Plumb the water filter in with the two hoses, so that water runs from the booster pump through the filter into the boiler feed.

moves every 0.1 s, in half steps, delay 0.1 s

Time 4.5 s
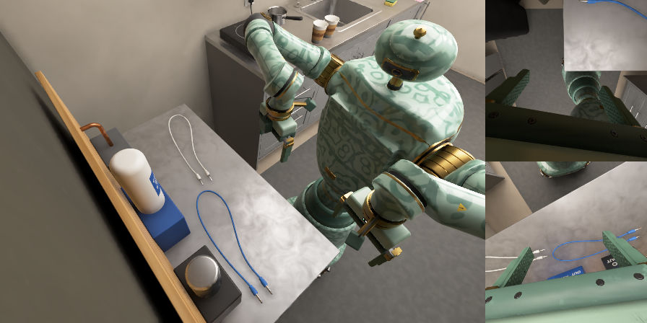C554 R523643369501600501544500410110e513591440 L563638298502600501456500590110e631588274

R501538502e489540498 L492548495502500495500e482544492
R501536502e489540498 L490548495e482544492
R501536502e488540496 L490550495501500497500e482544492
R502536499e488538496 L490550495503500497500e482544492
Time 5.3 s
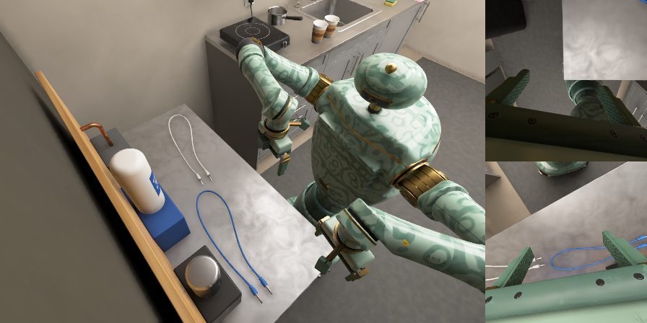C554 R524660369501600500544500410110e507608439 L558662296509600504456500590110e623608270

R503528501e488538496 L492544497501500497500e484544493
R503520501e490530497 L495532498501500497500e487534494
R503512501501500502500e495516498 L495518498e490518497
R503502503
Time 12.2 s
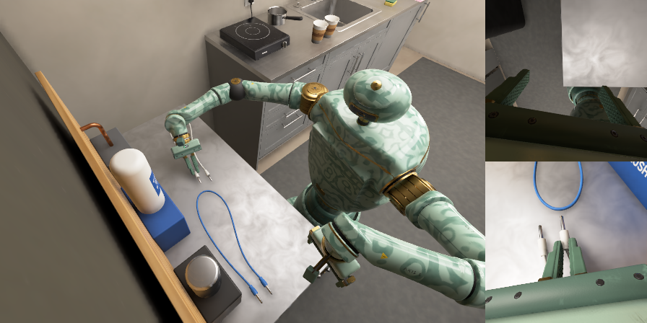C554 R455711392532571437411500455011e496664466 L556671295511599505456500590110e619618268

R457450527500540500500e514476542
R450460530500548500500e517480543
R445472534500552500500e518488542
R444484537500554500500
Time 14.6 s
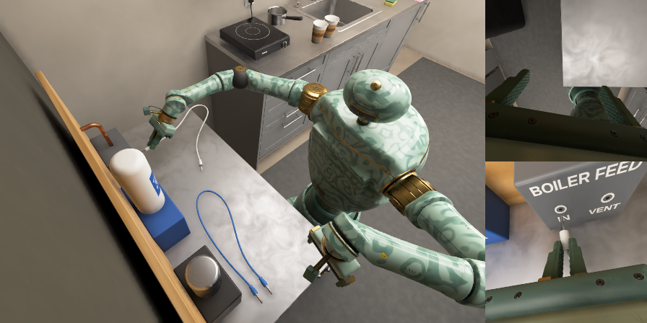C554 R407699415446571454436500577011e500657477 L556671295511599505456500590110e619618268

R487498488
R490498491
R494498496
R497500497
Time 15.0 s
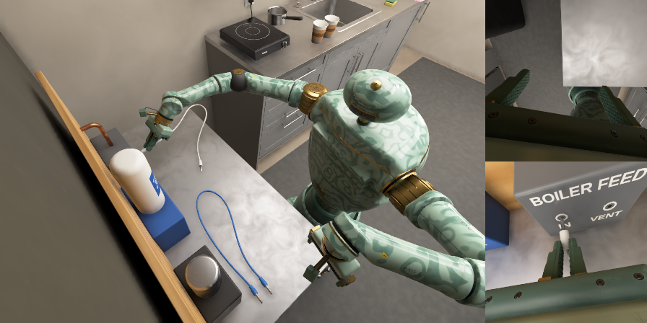C554 R404699413446571454436500577011e498657472 L556671295511599505456500590110e619618268

hold
hold
hold
hold
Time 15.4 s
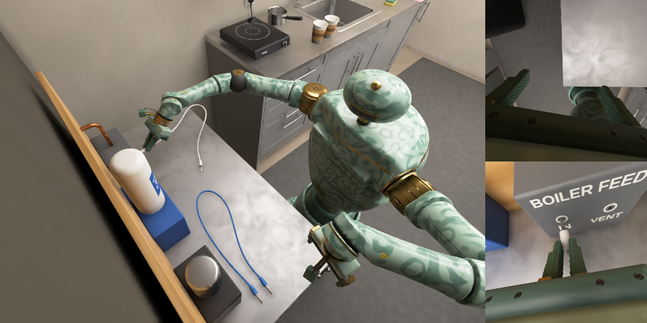C554 R404699412445570455436500577011e498657471 L556671295511599505456500590110e619618268

hold
R499498498
R499498496
R495498493
R493498492
R493498492
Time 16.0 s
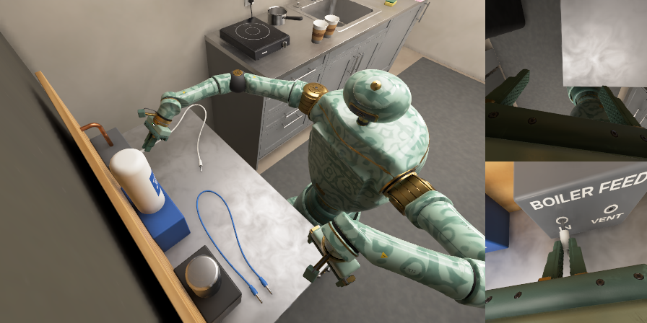C554 R403699412446571455436500577011e497657470 L556671295511599505456500590110e619618268

R490498491
R489498489
R490500491
R490500491
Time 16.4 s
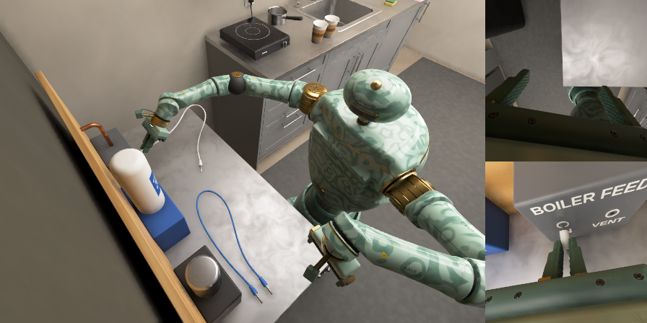C554 R401699410446571455436500577011e496657467 L556671295511599505456500590110e619618268

R487500490
R487500488
R483500485
R481500484
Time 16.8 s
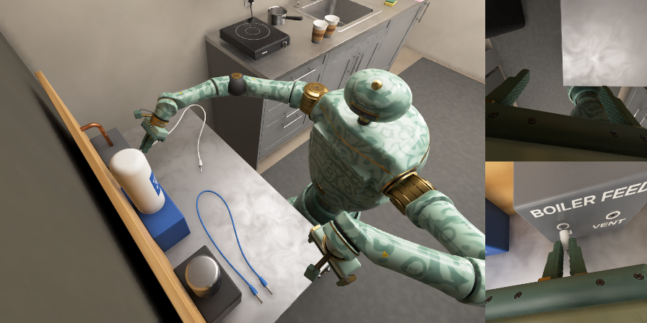C554 R401699410447572455436501577011e496658465 L556671295511599505456500590110e619618268

R483500483
R486500486
R486500486
R484500487
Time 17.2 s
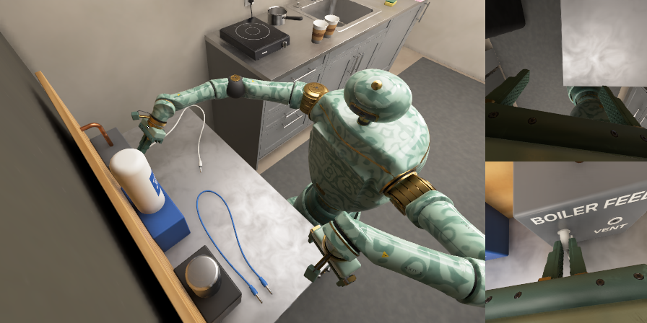C554 R399699409446572455436500577011e495658461 L557671295511599505456500590110e619618268

R484500487
hold
hold
R490500491
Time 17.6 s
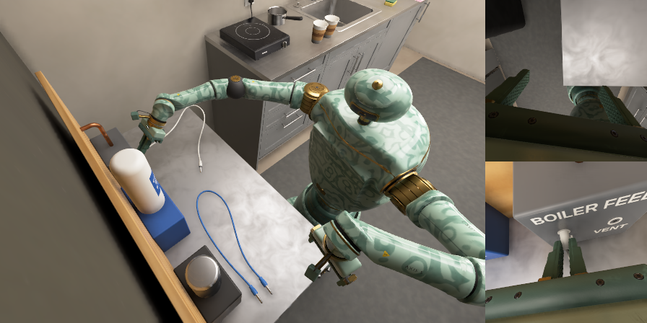C554 R399699409447572455436501577011e495658460 L557671295511599505456500590110e619618268

R496500495
R502500499
R505500502
hold
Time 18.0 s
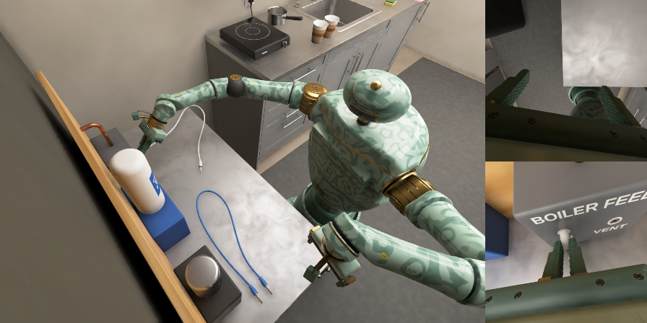C554 R399699408446571455436500577011e495658463 L556671295511599505455500589110e619618268

R506500500
hold
hold
R503498501500500500500 Le501488508 B500500500
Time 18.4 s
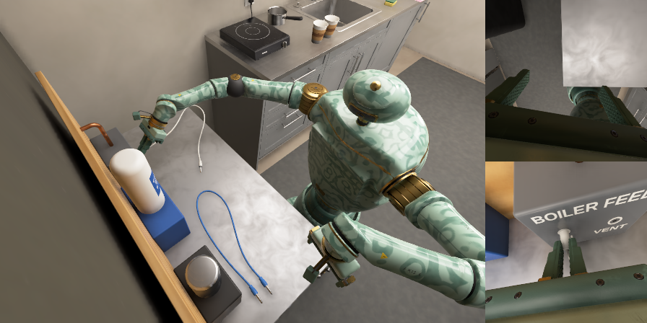C554 R399699408445570455436500577011e495658464 L556671295511599505455500590110e619618268

hold
hold
hold
R503498501500500500522
hold
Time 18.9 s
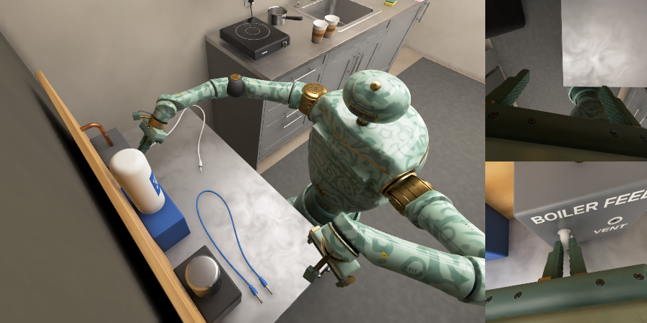C554 R399699408445570455436500577011e495658464 L556671295511599505455500590110e619617269

hold
hold
hold
hold
R507486506
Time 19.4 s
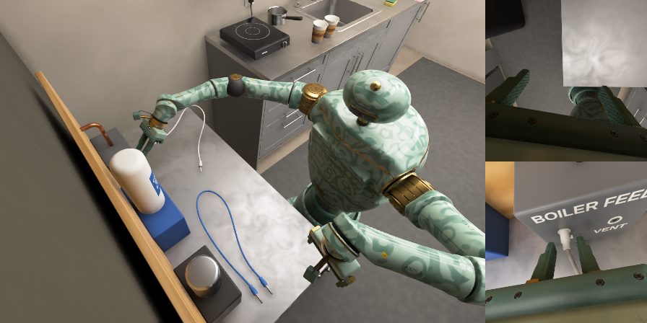C554 R399699409445570455436500577033e495658464 L556671295511599505455500590110e619617269

R513474510500498500500
R523466515500496500500
R532464516500492500500
R544470515500484500500
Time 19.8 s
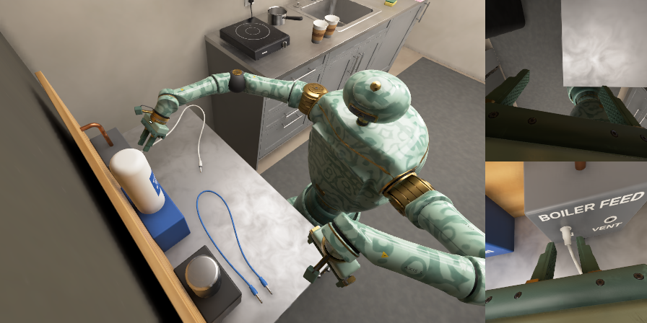C554 R403694411446570454435500576033e497656469 L556671295511599505455500590110e619617269

R557478514500474500500
R569490512500462500500
R580500508499452498500
R585506508501448497500
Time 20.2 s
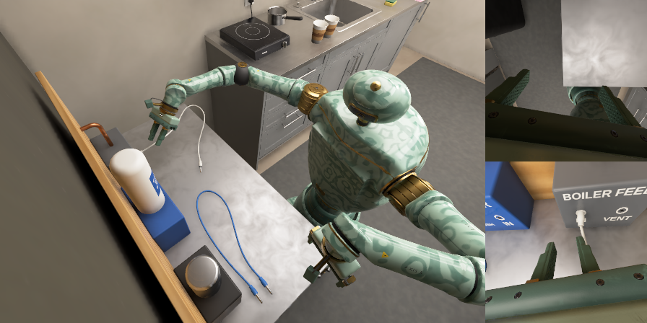C554 R416690414457570443420499559033e502655480 L556671295511599505455500589110e619617269

R586508507500448500500
R586510507500448500500
R585512508499448498500
R578518508499452498500
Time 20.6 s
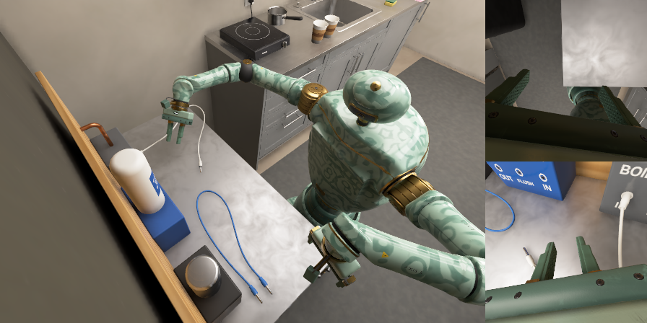C554 R435692415482571432403499525033e507657489 L556671295511599505455500589110e619617269

R572526509499456498500
R563534508500460500500
R552538508500468500500
R543536505499474498500
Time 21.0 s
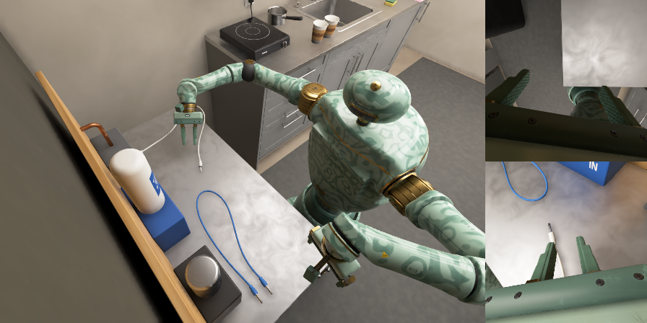C554 R449699417504571429400499494033e510659492 L556671295511599505455500589110e619617269

R532530505501480497500
R517516504
hold
hold
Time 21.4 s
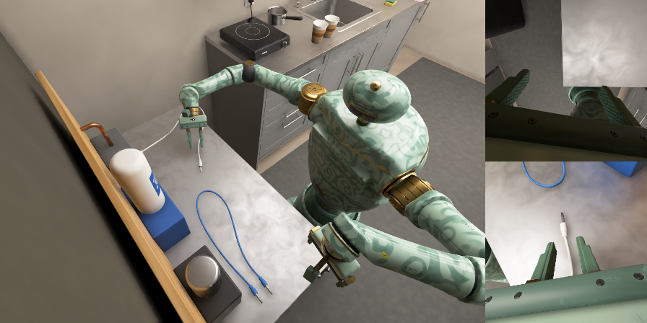C554 R455704418512571431402500483033e510661493 L556671295511599505455500590110e619617269

hold
R505510490
R508520477500502500500e496500495
R510526470500504500500
R510530466498506501500
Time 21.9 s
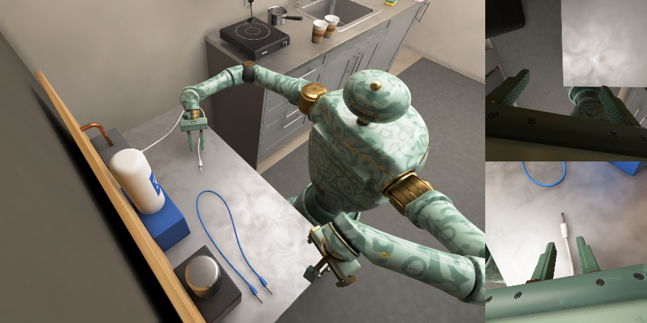C554 R455706416512571431401501483033e510661493 L556671295511599505455500589110e619617269

R509532469
R506528476500502500500
R505524485501502502500
R503520490
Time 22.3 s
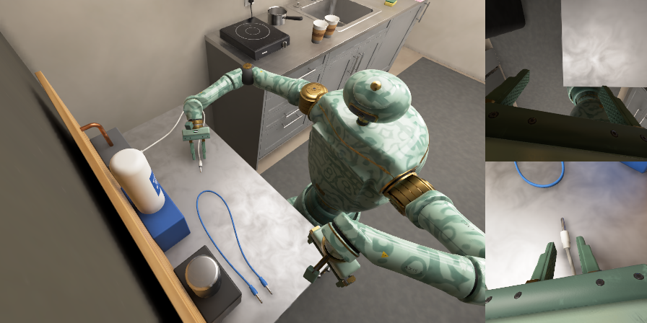C554 R457713409510571430401501486033e509663491 L556671295511599505455500590110e619617269

R500514496
R502508499
R503504501
hold
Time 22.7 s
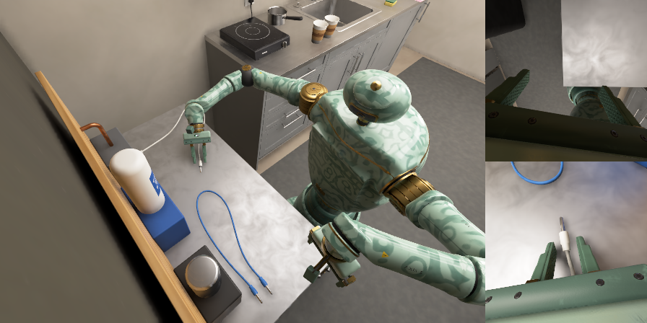C554 R457716408509571430401500486032e508664490 L556671295511599505455500590110e619617269

hold
R502504499502500499468
hold
R498502501
hold
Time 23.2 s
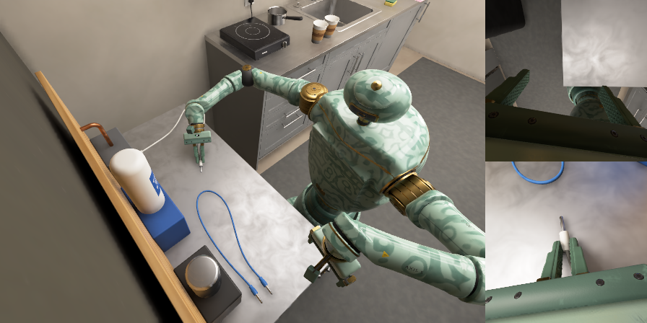C554 R458716408510571430401500486013e508664490 L556671295511599505455500590110e619617269

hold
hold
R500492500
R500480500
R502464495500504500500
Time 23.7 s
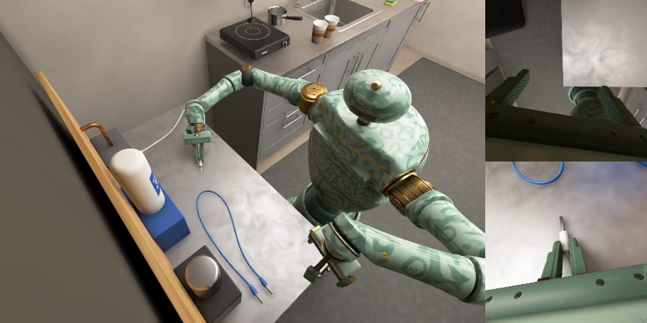C554 R458716408510571430401500486013e508664490 L556671295511599505455500589110e619617269

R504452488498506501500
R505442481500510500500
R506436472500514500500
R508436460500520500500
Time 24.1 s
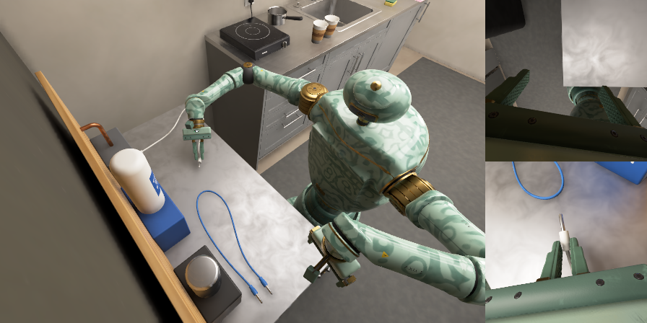C554 R458706405506571430400500491014e509661492 L556671295511599505455500589110e619617269

R511442451500526500500
R513454439500532500500
R513468428500538500500e486478480
R515482417500544500500
